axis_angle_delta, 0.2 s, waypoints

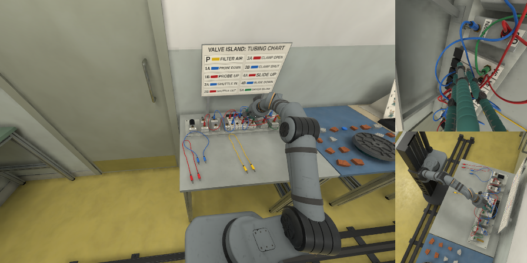R 732 -241 75, 64 2 -77, -38 -86 -33, 27. Base. Head -5 44. Camera 22 162 635, 72 -6 -69, -9 -100 0

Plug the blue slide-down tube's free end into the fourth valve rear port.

position: -0.4 0.0 0.5; rotation: -0.08 -1.00 0.00 0.5; gripper: 2.8
base: 0.0 0.0 0.0
